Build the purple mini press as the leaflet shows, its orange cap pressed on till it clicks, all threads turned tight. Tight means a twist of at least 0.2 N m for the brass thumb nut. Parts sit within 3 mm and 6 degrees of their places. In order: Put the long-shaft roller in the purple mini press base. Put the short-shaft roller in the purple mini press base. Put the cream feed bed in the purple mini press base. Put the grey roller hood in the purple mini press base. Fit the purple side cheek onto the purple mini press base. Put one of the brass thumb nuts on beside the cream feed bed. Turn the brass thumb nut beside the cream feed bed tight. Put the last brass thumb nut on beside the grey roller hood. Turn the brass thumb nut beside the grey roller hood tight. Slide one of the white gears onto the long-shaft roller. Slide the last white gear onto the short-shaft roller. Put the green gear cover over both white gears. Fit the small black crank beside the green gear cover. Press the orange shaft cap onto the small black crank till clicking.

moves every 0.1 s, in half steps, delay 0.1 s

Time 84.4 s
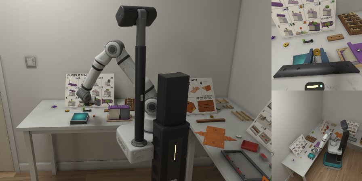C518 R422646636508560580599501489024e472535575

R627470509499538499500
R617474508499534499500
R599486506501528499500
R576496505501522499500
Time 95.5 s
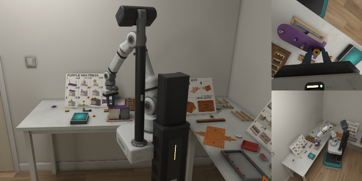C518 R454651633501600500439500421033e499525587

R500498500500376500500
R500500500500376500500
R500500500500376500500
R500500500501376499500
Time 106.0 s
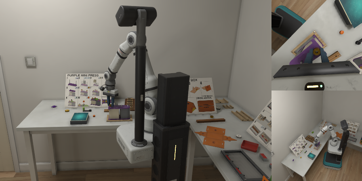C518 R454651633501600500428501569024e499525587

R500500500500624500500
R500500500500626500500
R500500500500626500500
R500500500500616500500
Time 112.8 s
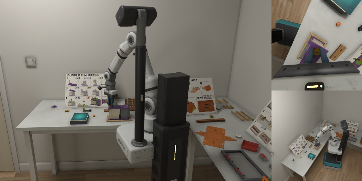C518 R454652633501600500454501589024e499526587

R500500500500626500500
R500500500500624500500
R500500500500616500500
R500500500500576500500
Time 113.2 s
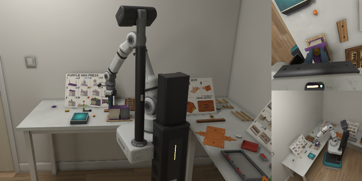C518 R454652633501600500539500592024e499526587

hold
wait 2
R500500500500500500510
R500500500500500500509
hold
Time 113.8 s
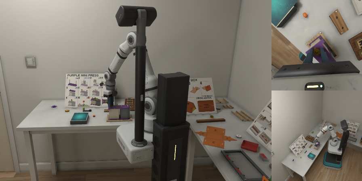C518 R454652633501600500551500586024e499526587

hold
hold
hold
R500500500500474500500
R500500500500428500500
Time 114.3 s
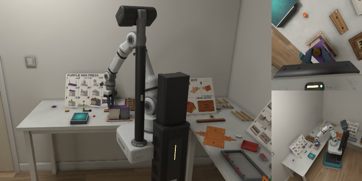C518 R454652633501600500550500587033e499526587

R500500500500392500500
R500500500500380500500
R500500500500378500500
R500498500500378500500
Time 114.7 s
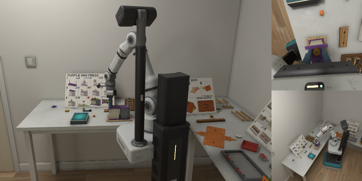C518 R454652633501600500477500597033e499526587

R500498500500378500500
R500500500500380500500
R500500500500380500500
R500500500500378500500
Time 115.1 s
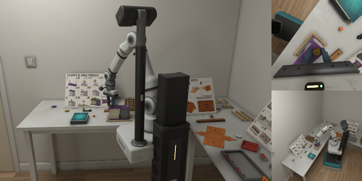C518 R454652633501600500411501545033e499526587

R501500499500378500500
R501500499500378500500
R500500500500378500500
R500498500500378500500
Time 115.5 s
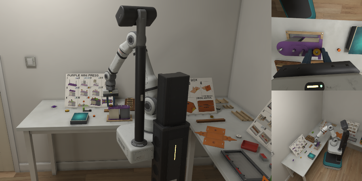C518 R454652633500600500408500460033e499526587

R500500500500378500500
R500500500501378499500
R500500500501378499500
R500500500500378500500
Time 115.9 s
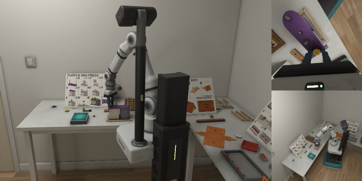C518 R454652633501600500483500402033e499526587

R500500500500380500500
R500500500500380500500
R500498500500404500467
R500498500500450500500
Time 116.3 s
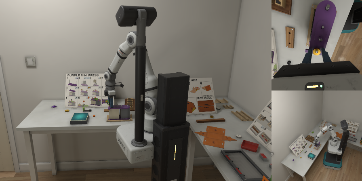C518 R454652633501600500554499416033e499526587

hold
R500500500
hold
hold
R500500500500526500500
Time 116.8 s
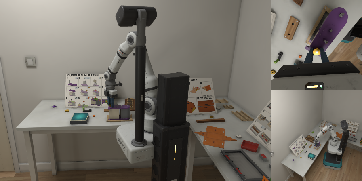C518 R454652633501600500564499423024e499526587

R500500500500574500500
R500500500500608500500
R500500500500620500500
R500500500500622500500
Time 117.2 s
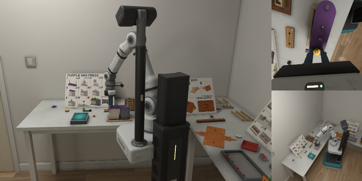C518 R454652633501600500515500401024e499526587

R500500500500624500500
R500500500500624500500
R500500500500622500500
R500500500500622500500
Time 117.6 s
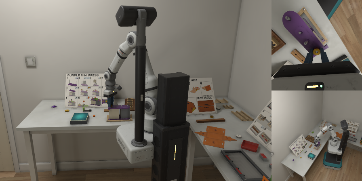C518 R454652633501600500433500426024e499526587

R500500500500622500500
R500500500500622500500
R500500500500622500500
R500500500500608500500
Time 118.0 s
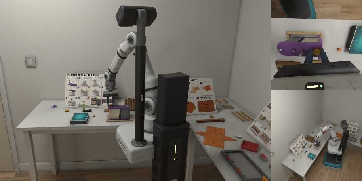C518 R454652633501600500400501504024e499526587

R500500500500580500500
R500500500500556500500
R500500500500548500500
R500500500500548500500
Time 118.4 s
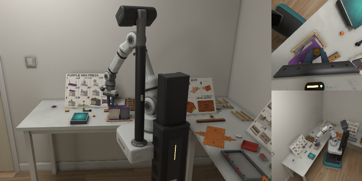C518 R454652633501600500417501556024e499526587

R500500500500548500500
R500500500500548500500
R500500500500548500500
R500500500500542500500
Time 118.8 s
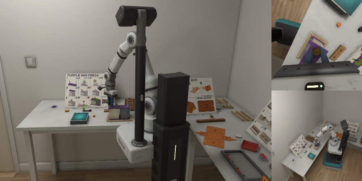C518 R454652633501600500441501581024e499526587

R500500500500530500500
R500500500500520500500
R500500500500518500500
R500500500500496500500
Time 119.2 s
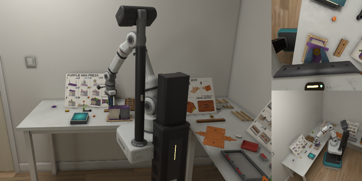C518 R454652633501600500458500591024e499526587

hold
hold
hold
hold
R500500500500522500500
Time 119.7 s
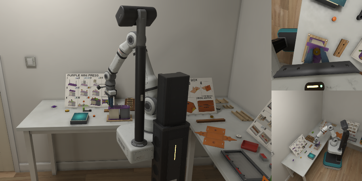C518 R454652633501600500455501589024e499526587

R500500500500540500500
R500500500500534500500
R500500500500516500500
hold
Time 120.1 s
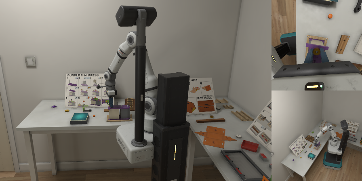C518 R454652633501600500472500596024e499526587

hold
R500500500500504500514
hold
hold
hold
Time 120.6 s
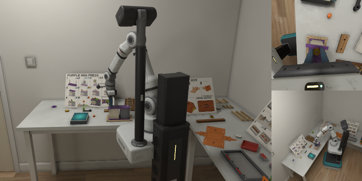C518 R454652633501600500474500596035e499526587

hold
hold
hold
hold
R503480500
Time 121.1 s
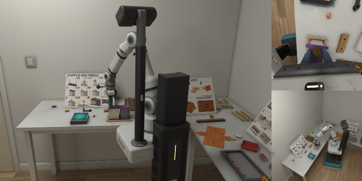C518 R454652633501600500474500597038e499526587

R507462499500500503510
R533450500498504510500
R562452499495510518500
R592454501495516527500
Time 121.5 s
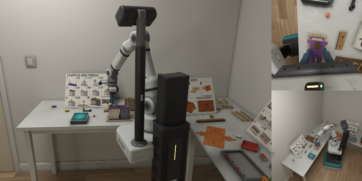C518 R460643633494600498477500597048e508522581

R612460502495520530500
R623468502496522531500
R627476504496522528500
R630484504498522524500
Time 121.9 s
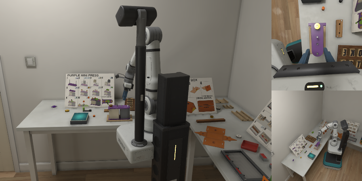C518 R485636633471596498492500600048e524518568

R631490505499522520500
R634498505500522514500
R636504507501520510500
R636510507500520506500
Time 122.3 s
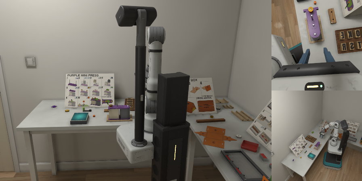C518 R512635634459591503508500600048e527518564

R636516507500520503500
R636520507499520501500
R637524505499518499500
R637526505499518496500
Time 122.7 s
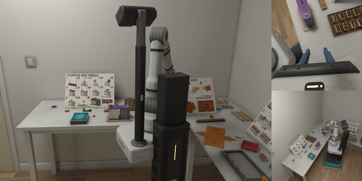C518 R540638635457590510522500598048e533519573

R637528505499516496500
R637528505499514496500
R639530504497514494500
R637532503496514493500
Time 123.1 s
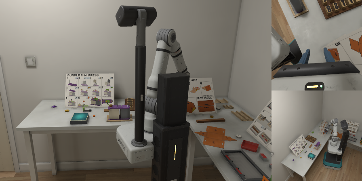C518 R568644636460591514533500594048e547523582

R637532503496512490500
R637532503495512489500
R637532503492512486500
R639534504492514483500
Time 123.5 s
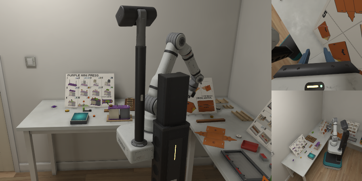C518 R596650637467593514541500591048e562529588

R640534506489516480500
R641534504487516477500
R640534506485516476500
R631536505485518476500
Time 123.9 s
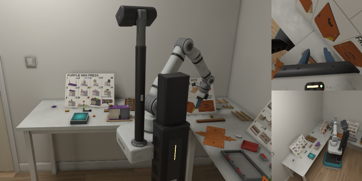C518 R624656637483598509551501586048e576538594

R620536505485518476500
R597536504486514480500
R573534505489510483500
R545528504492506488500
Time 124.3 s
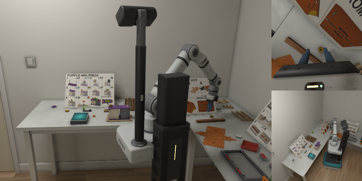C518 R645663638497600502560501580048e585546598

R523522503
R508514503499502496500
hold
R500500500
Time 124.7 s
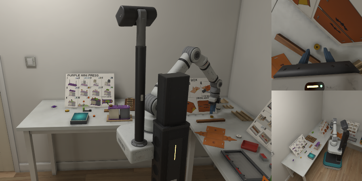C518 R648667638500600500562500579048e587549600

hold
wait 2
R499514501
R499528501
R501540501499500501500
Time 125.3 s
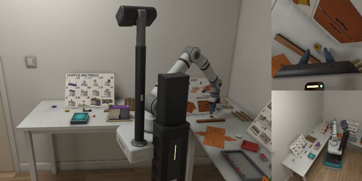C518 R648668638500600500561500579048e588550601

R501542501
R500534500
R500520500
R500508500
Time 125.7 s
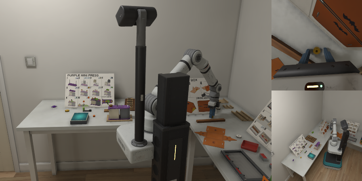C518 R648676639499600499561501579048e591554603

hold
hold
R500500500500500500460
R500500500500500500460
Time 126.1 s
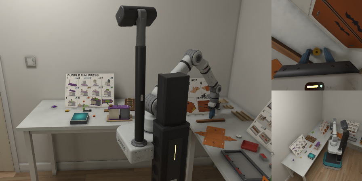C518 R648676639500600499561501579048e591554603

R500500500500500500460
R500498500500500500465
hold
R500500500
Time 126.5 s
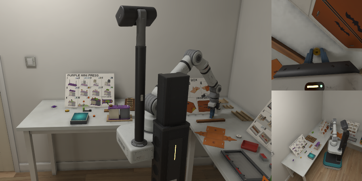C518 R648676639499600499561501579023e591554603

hold
hold
R493484498501494501500
R483470497503488503500
R465464495505476506500
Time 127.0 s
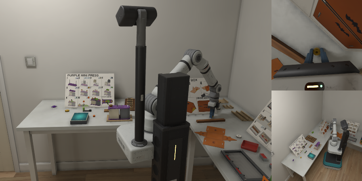C518 R646674638499600500558501581023e589552602

R448468494507462510500
R427472492507450513500
R414474490507442516500
R407476489505438517500
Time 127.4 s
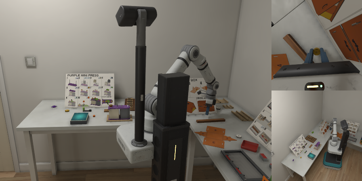C518 R633668637490599503528500596023e582544598

R407478489502436517500
R403478490498436516500
R400476490497436514500
R397476490497436511500
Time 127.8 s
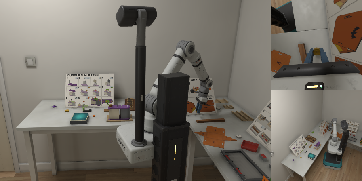C518 R613663634479598496483500598023e574538598

R396474491498436510500
R393472494497436508500
R391472495497436506500
R390472497497436503500
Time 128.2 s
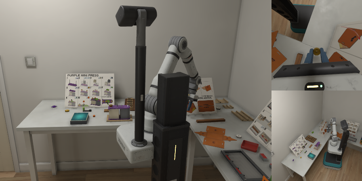C518 R591657633478596484440500580023e560531597

R388472498499434501500
R387474499500434500500
R387476502500436500500
R388476504503436500500
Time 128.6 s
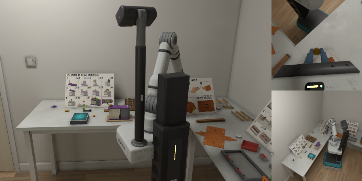C518 R567652633489596475410501544023e544525593

R388478504503436500500
R387478505504436502500
R387480508506436500500
R388482509507436502500
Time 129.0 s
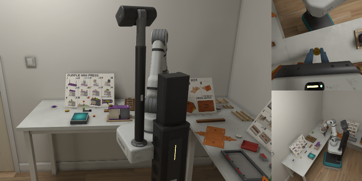C518 R544648634501597476400501498023e531522586

R386482511508436503500
R388482515511436506500
R388484515513438507500
R386484516513438507500
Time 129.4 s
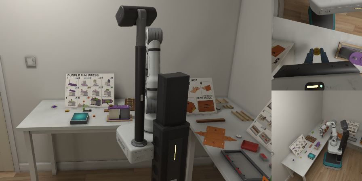C518 R521644636508598485411500454023e524520580

R386486516512438510500
R391488518512442513500
R402492515511446514500
R418500515508456512500
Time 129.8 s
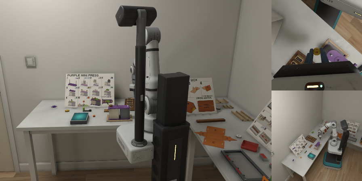C518 R499642639505600496438500421023e520520577

R435506512507466510500
R459512509504480507500
R479514506503490506500
R491510503501496501500
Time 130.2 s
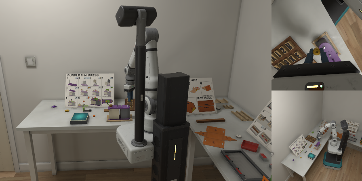C518 R489644640501600499453500412023e517520580

hold
hold
hold
hold
R492502486
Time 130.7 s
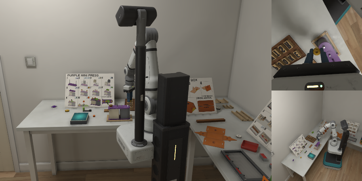C518 R489645640501600500454500411023e517520580

R484506471
R483512467
R488514473
R493512484
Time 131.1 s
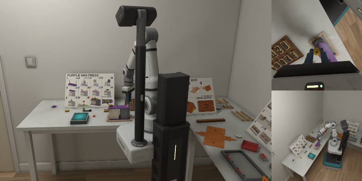C518 R486646635501600500454501411023e516520579

R496508493
hold
hold
hold
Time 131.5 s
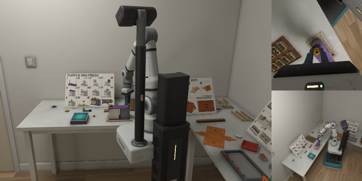C518 R486648634501600500454500411023e516520579

R500500500
R500504500
R500506500
R500506500
R500504500
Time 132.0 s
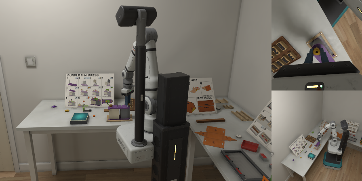C518 R486649634501600500454500411023e515521580

R500506500
R500506500
R500506500
R500508500
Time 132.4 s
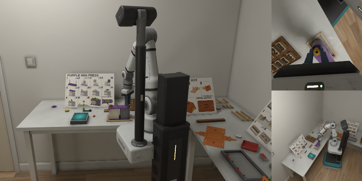C518 R486650634501600500454500411023e515521581

R500510500
R500510500
R500500500
hold
